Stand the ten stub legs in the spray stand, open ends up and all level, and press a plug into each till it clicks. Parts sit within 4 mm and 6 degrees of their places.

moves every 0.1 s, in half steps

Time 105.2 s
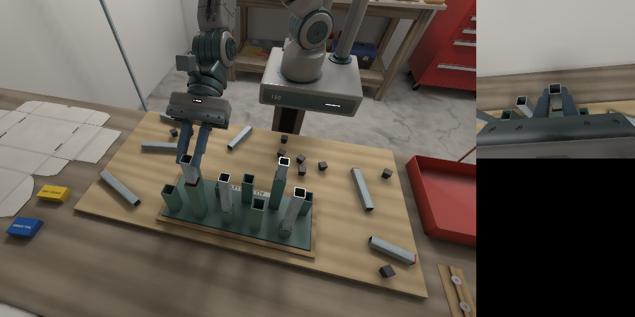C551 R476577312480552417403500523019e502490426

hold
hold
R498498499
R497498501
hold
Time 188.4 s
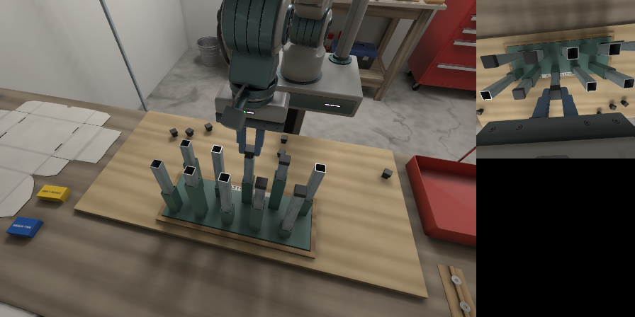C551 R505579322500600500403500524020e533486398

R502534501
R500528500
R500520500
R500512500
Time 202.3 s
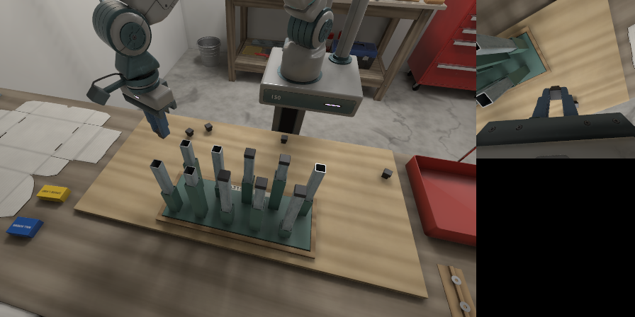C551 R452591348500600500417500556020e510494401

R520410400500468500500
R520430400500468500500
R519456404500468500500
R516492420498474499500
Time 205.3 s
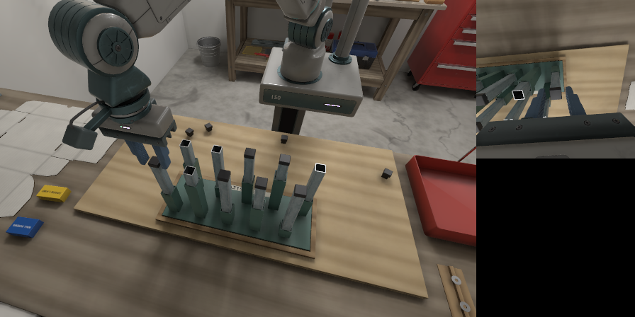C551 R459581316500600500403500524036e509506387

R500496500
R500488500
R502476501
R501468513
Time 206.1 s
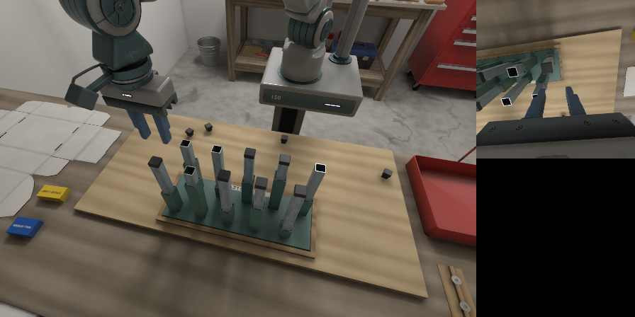C551 R458576330500600500405500530036e512498395

R499548601500516500500
R499572601501516498500
R499584600501514498500
R501590600500514500500
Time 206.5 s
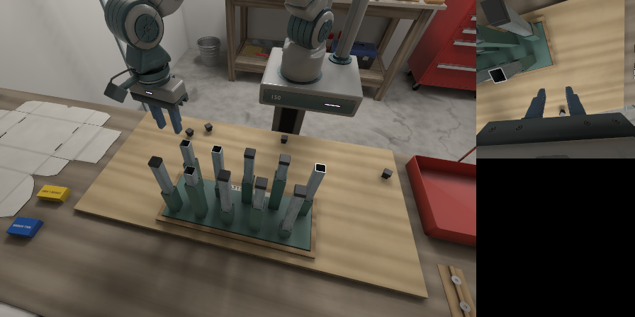C551 R458589348501600500408501539036e512491405

R501590600500514500500
R500590602500516500500
R499590600500516500500
R499586595502514501500
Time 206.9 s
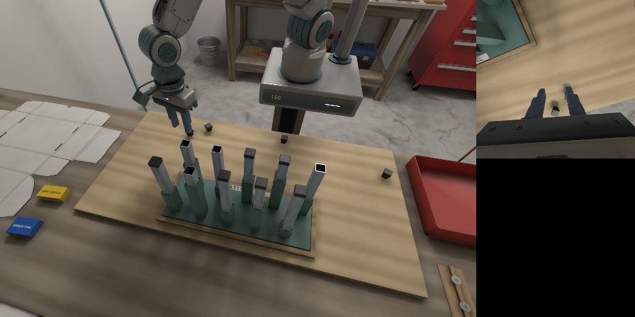C551 R458608370500600499413501549036e509490411

R500580589502512501500
R500562572500510500500
R501538544500506500500
R500518520
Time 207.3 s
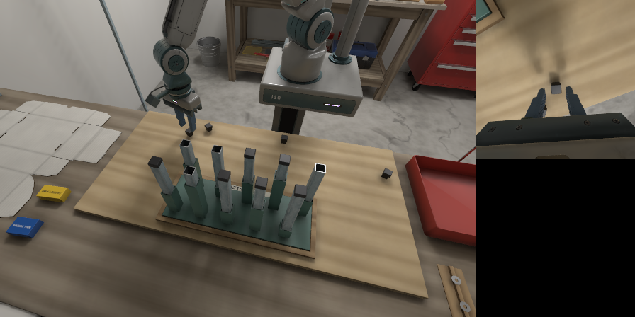C551 R458621385500600500417500555036e503493413

hold
hold
hold
hold
R500518500500502500500
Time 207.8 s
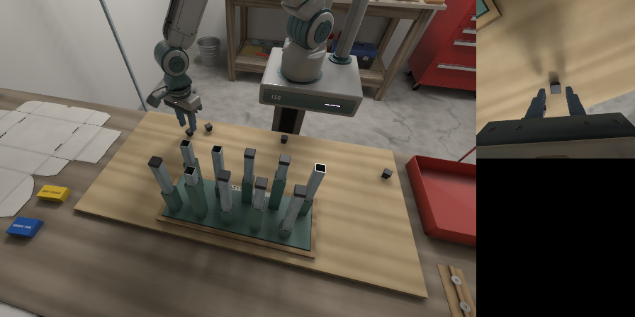C551 R458622385500600500417500555036e503493413

R500534500
R500528500
R501512498500500500464
R500502500
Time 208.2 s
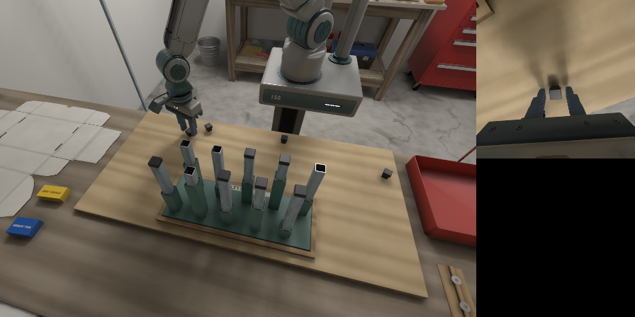C551 R458627385500600500417500556034e500496411

hold
hold
R500498500
R500492494500498500500
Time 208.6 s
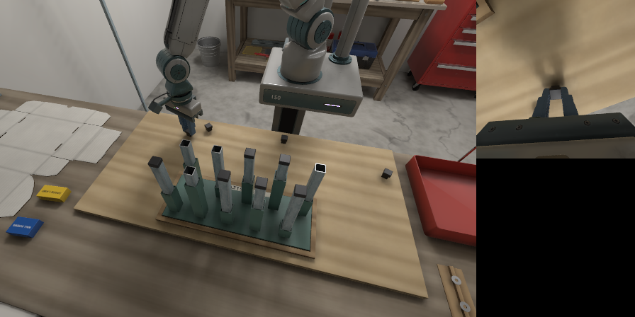C551 R457627385500600500417500556020e500496411

R504480484
R508452460500494500500
R515424439500488500500
R520406422500484500500
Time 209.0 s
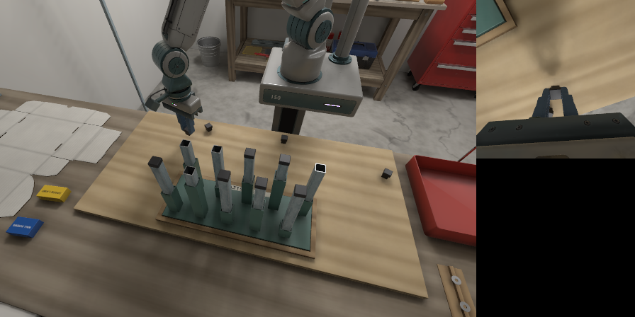C551 R459617378500600500414500552020e506492411

R520398415500484500500
R519394413500484500500
R519392413500486500500
R519392413501486498500
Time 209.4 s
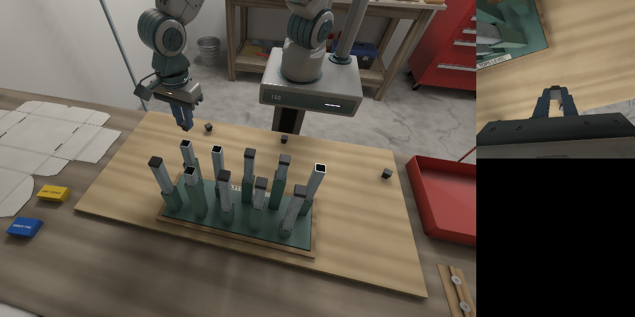C551 R464595360500600500409500542020e516487410

R520394411501484498500
R520400411500484500500
R519414413498484499500
R519456419498484499500
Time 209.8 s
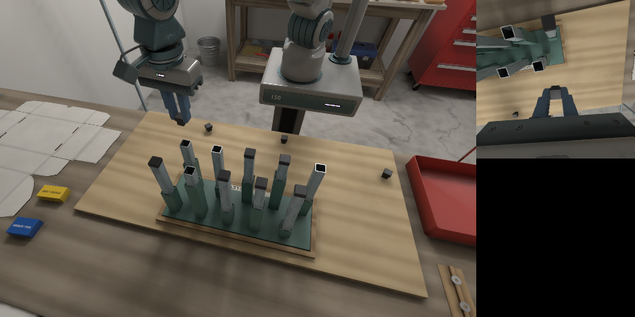C551 R468574341501600500405500531020e520487406

R514500430500486500500
R509524452500492500500
R505524474500496500500
R502514490
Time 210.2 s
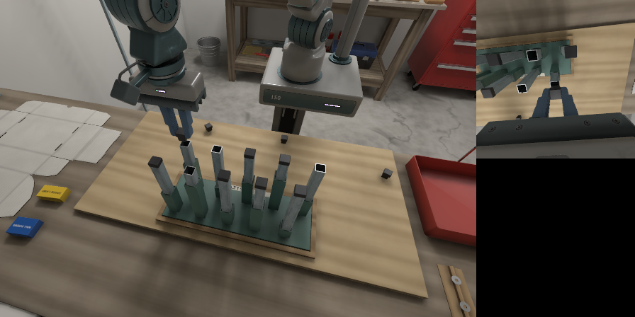C551 R471576330501600500403501524020e518491400

hold
hold
hold
R502504501
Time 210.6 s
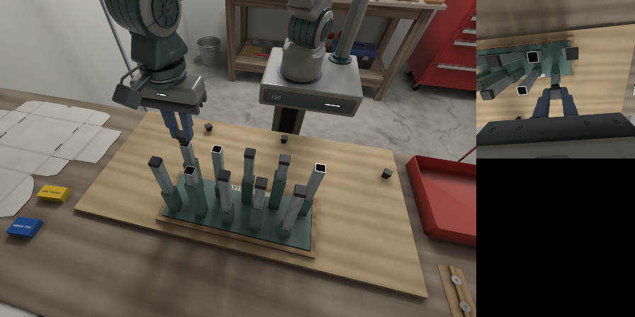C551 R471577330501600500403501524020e518491399

R502508501
R501516503
R499524502
R500532500
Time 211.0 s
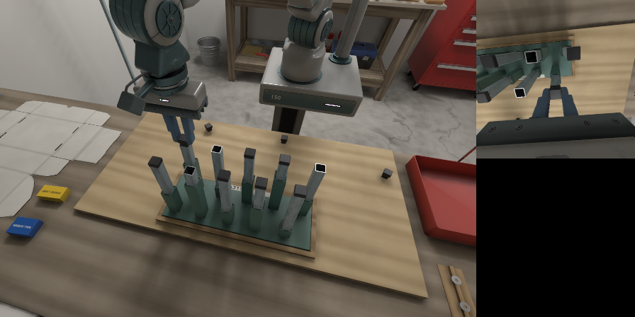C551 R471580330501600500403501524020e517492399

R500536500
R500528500
R500522500
R500512500
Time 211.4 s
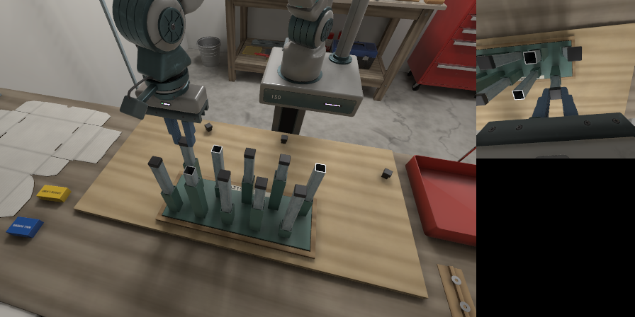C551 R471581330500600500403500524020e517492398

R500504500
R500502500
hold
hold
R500502500500500500516
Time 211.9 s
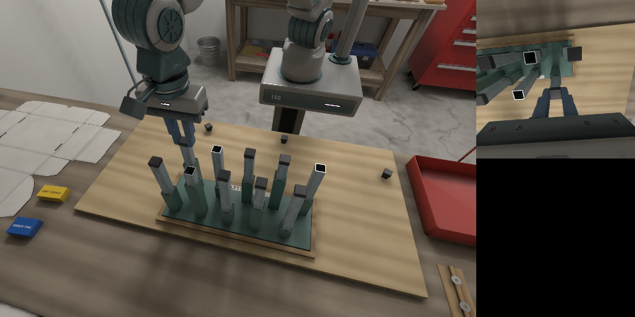C551 R471581330501600500403501524020e517492398

hold
R500500500
hold
R500494500
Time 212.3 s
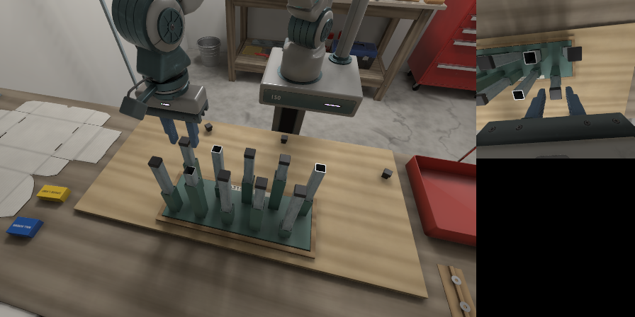C551 R471581330501600500403501524036e517492398

R500486500
R500472504
R502454512500502500500
R503456529500510500500
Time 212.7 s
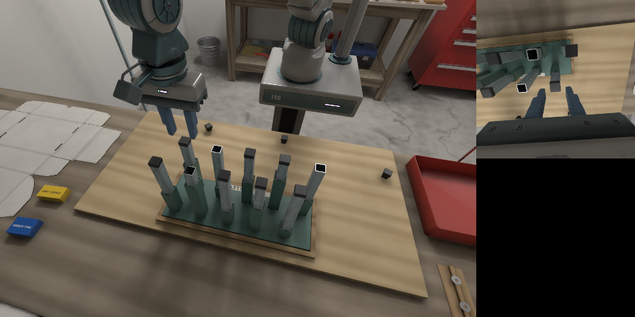C551 R471574332500600500403500525036e518491400

R503476555500520500500
R502508579500526500500
R502538592500530500500
R503566597500532500500
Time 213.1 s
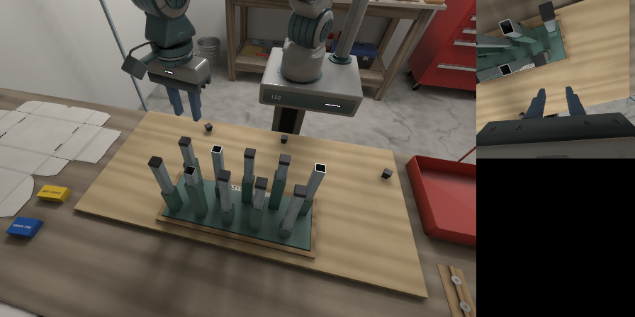C551 R471578348500600499410501544036e523484409

R505586597500532500500
R505596597500532500500
R505600596500532500500
R505600596501532498500
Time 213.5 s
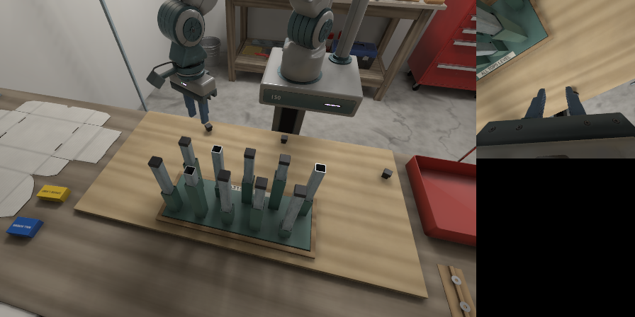C551 R472598369500600499423501564036e522483413

R505600597503532499500
R504594593502532501500
R505588587500528500500
R504568569500522500500
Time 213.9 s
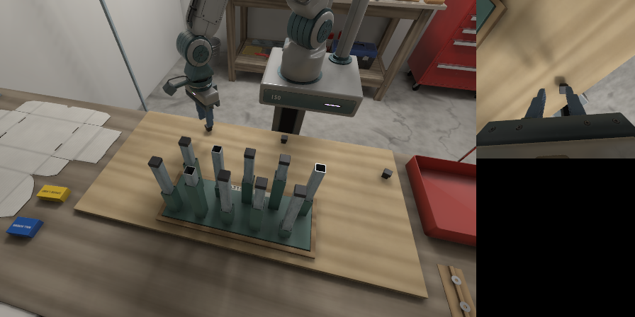C551 R473618388501600500438501579036e515486413

R502542542500514500500
R501518518
R500506504500502500500
hold
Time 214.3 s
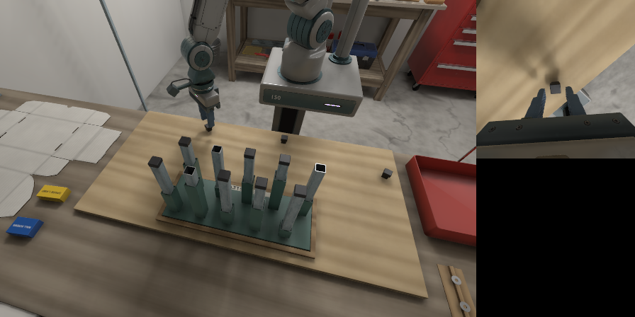C551 R473622391501600500442501582036e512487414

hold
hold
R500500500
R500504500
R500518500
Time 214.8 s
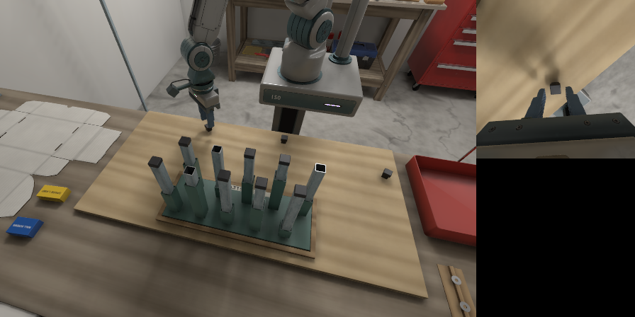C551 R473622391501600500442501582036e512488413

R500532500502498501500
R500528500
R501514498500500500464
hold
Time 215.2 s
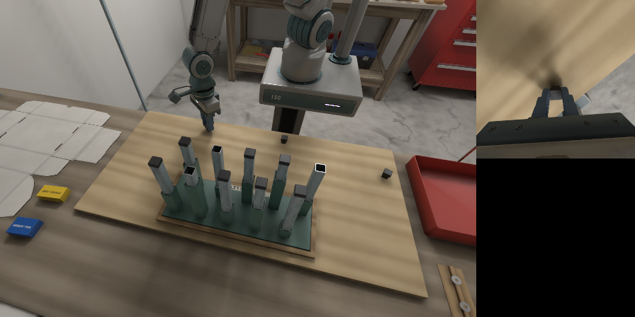C551 R473627391501600500442500581020e509490411

hold
hold
R500498500
R500492500
R500482496500498500500
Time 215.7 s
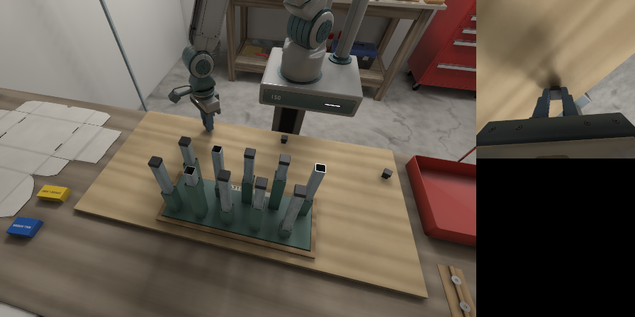C551 R473626391501600500442500581020e509490411

R500456478500494500500
R501430457500488500500
R503412432500482500500
R502404412500478500500
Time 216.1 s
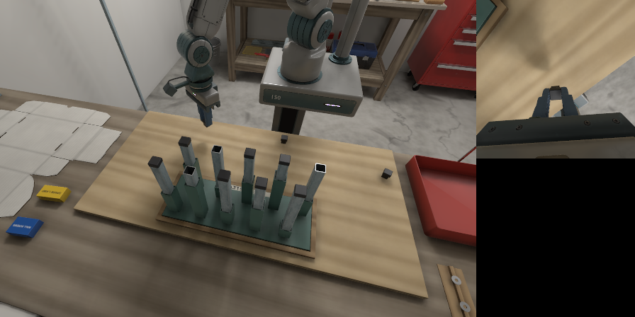C551 R473613383500600500435500576020e517485413

R503400401500476500500
R501400399500474500500
R501400399500474500500e517494496
R501402399500474500500
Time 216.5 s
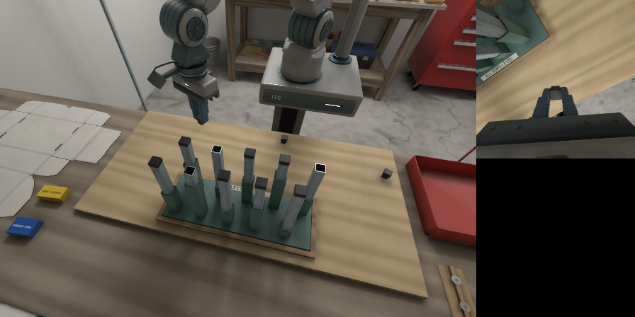C551 R474592362500600500422500563020e524482412

R501404400500476500500
R503408399500474500500
R503426399500474500500
R501450400498474499500
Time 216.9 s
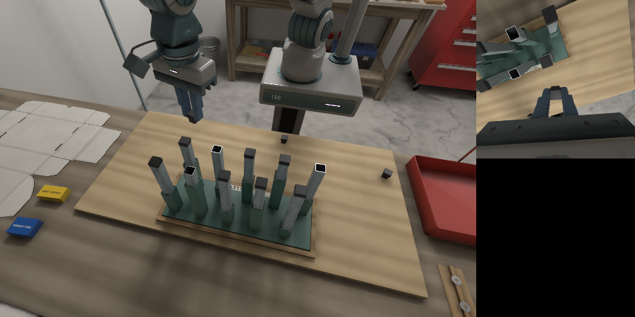C551 R475573341500600501412500547020e524484407

R501478400498474499500
R501498400500474500500
R503520406500476500500
R503534416500480500500
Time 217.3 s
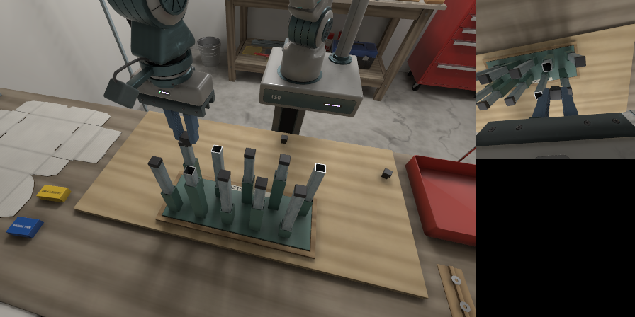C551 R475571320500600501405500530020e519494394

R502532444498486499500
R500524470
R499512491499498502500
hold
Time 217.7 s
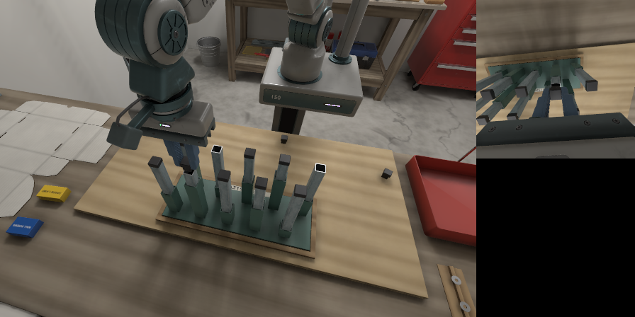C551 R476577312500600500403500524020e517500387

R500500500500500500500
hold
hold
R500502500
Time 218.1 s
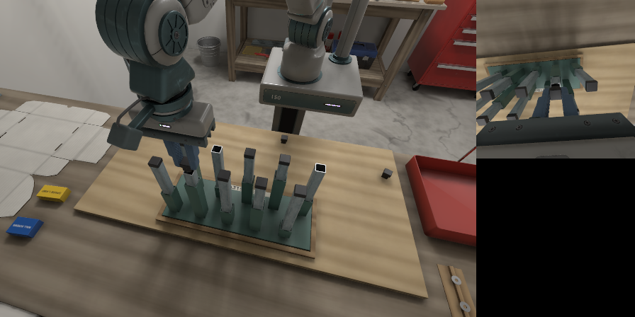C551 R476577312500600500403500524020e517500387

R499506502500498500500
R499514502
R499524502
R500532500
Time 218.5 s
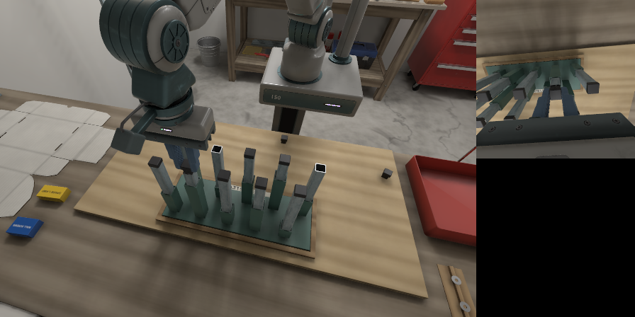C551 R476579312500600500403500523020e516501387

R500534500
R500528500
R500518500501500498500
R500510500
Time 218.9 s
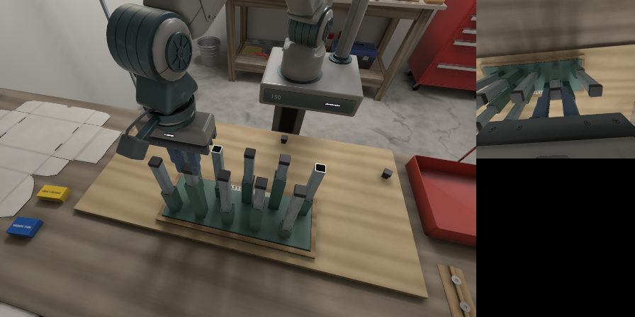C551 R476581312500600500403500523020e516501387

R500502500
R500500500
hold
hold
R500498500500500500516
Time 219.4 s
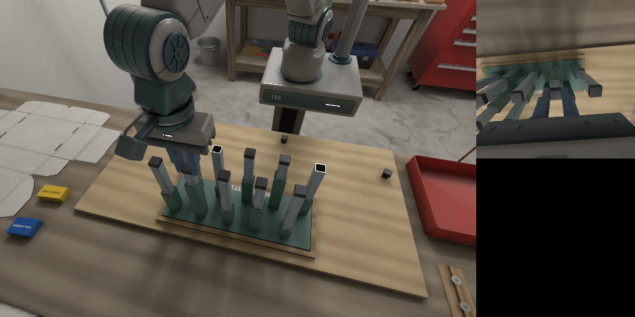C551 R476581312501600500403501523020e516501387

hold
hold
hold
R500498500
R500496500
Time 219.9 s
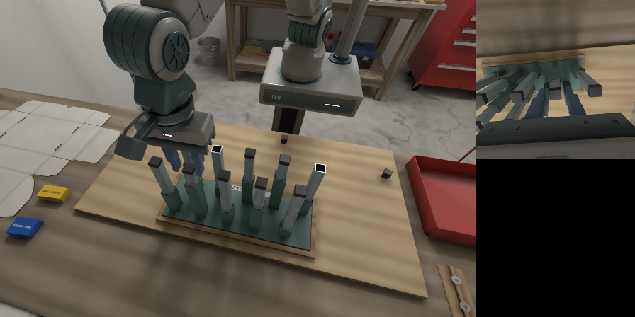C551 R476581312501600500403501523036e516501387

R502486501
R501472503
R511464511
R524466525503502499500
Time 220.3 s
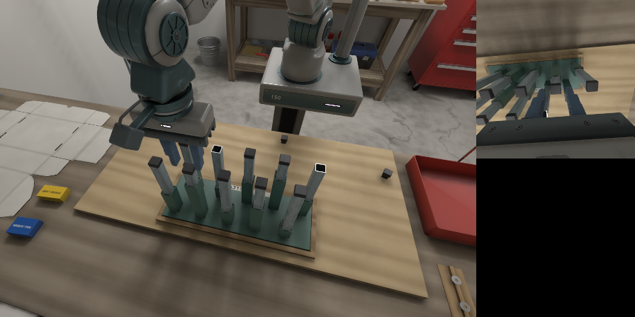C551 R476576313501600500403501523036e517499388

R543480546
R562502565504502500500
R574520577507502499500
R577532580508502497500
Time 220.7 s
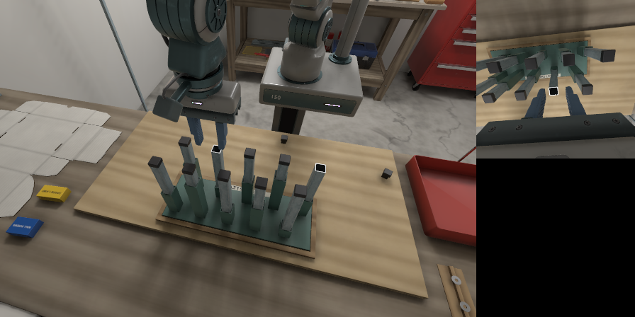C551 R488576326501600503403500525036e525489398

R577544580508500497500
R579556581505500498500
R579568581505502498500
R578576583507502499500
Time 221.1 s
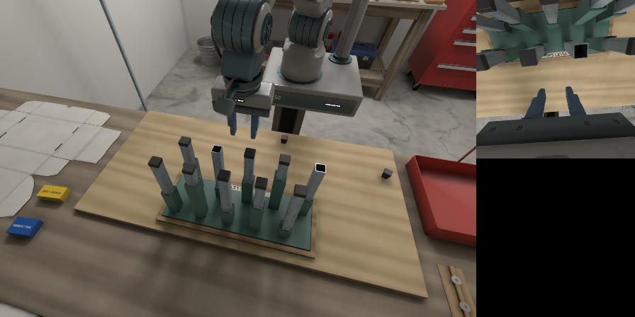C551 R504587343503600507403501526036e533482406

R576580582507502499500
R577582580507502499500
R579582581508502497500
R579580581508502497500
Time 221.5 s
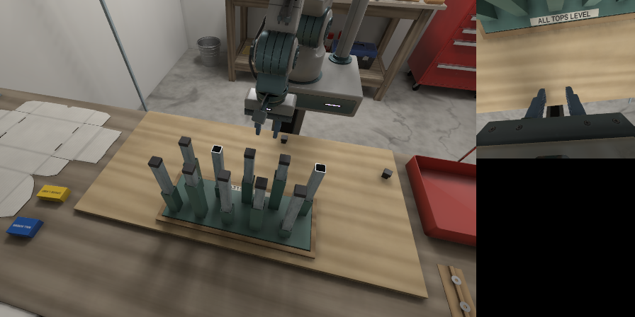C551 R518602358503599512404500527036e537480408

R573576579505502498500
R567570572505502498500
R554556557
R534534534503500499500
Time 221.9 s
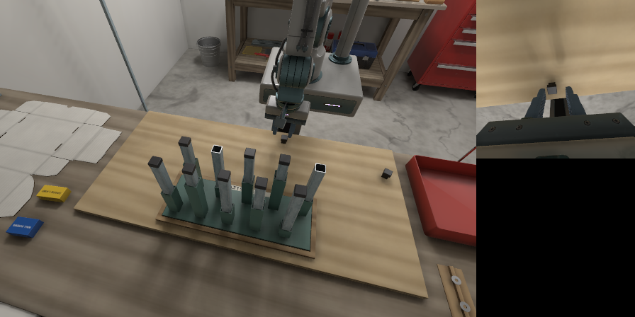C551 R534619375505599516404500528036e539482403

R515516515
hold
hold
hold
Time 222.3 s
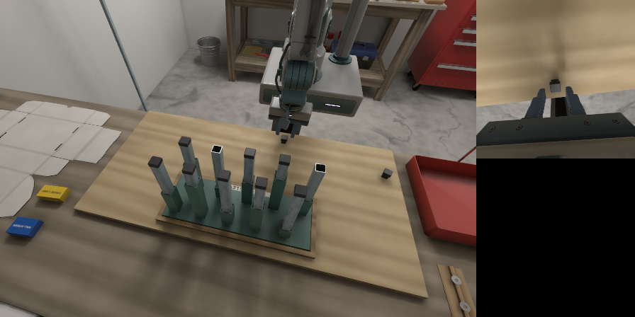C551 R536621377505599516404500528036e539483402

hold
R502518501502498501500
R501534503
R500530500501498498500
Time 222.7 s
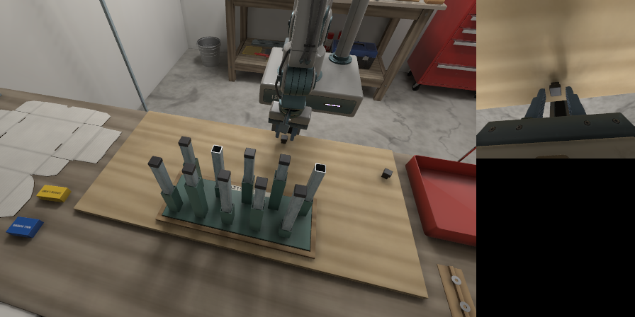C551 R536626377505598517404500527036e538485398

R500512500501498498464
R500502500500500500500
hold
hold
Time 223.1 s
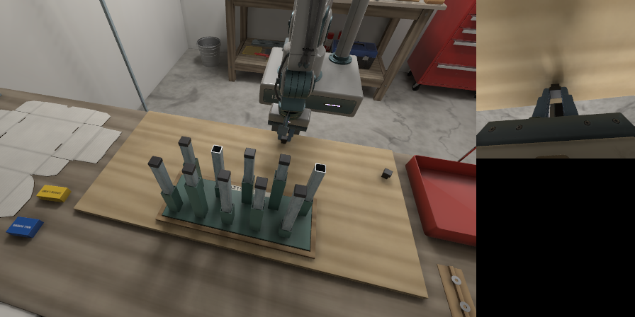C551 R536626377505598518404500527020e537486396

hold
R493494495
R487482486
R468460467
R452438449500498500500
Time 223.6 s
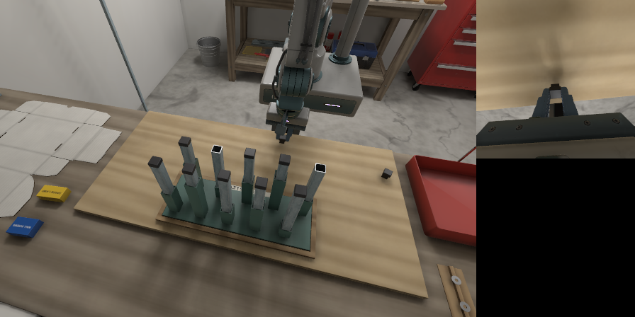C551 R534624375505598517404500527020e537484399

R437420434
R430412429
R429410427
R429410427
